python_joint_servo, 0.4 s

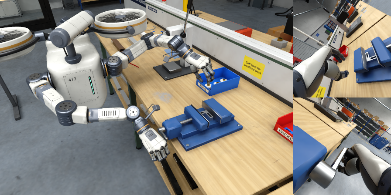R joints 83 -18 -96 56 -147 59 -96, 544 232 912, 28 19 -94, 93 18 31, 0, tips 14 33 124, 19 33 80, 5 34 78, -10 36 102, -21 39 95. L joints 71 119 -55 111 77 -50 17, 357 537 1092, 27 32 -91, -90 -25 -35, 35, tips 15 -22 125, 24 -72 125, 7 -72 125, -10 -40 66, -22 -39 60. Torso joints 521. Camera 1019 -1 1605, -76 28 -59, 38 92 -6
right.servo_j([1.456, -0.319, -1.670, 0.973, -2.558, 1.023, -1.672])
right.gripper.move(0.000)
right.move_thumb(0.014, 0.033, 0.124)
right.move_index(0.019, 0.033, 0.080)
right.move_middle(0.005, 0.034, 0.078)
right.move_ring(-0.010, 0.036, 0.102)
right.move_little(-0.021, 0.039, 0.095)
left.servo_j([1.239, 2.069, -0.961, 1.937, 1.341, -0.878, 0.303])
left.gripper.move(0.035)
left.move_thumb(0.015, -0.022, 0.125)
left.move_index(0.024, -0.072, 0.125)
left.move_middle(0.007, -0.072, 0.125)
left.move_ring(-0.010, -0.040, 0.066)
left.move_little(-0.022, -0.039, 0.060)
torso.move(0.521)

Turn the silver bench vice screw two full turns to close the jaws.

right.servo_j([1.275, -0.287, -1.740, 1.131, -2.784, 1.110, -1.492])
right.move_thumb(0.015, 0.037, 0.124)
right.move_index(0.019, 0.032, 0.079)
right.move_middle(0.005, 0.033, 0.078)
right.move_ring(-0.010, 0.035, 0.102)
right.move_little(-0.019, 0.039, 0.094)
left.servo_j([1.240, 2.070, -0.961, 1.936, 1.344, -0.878, 0.301])
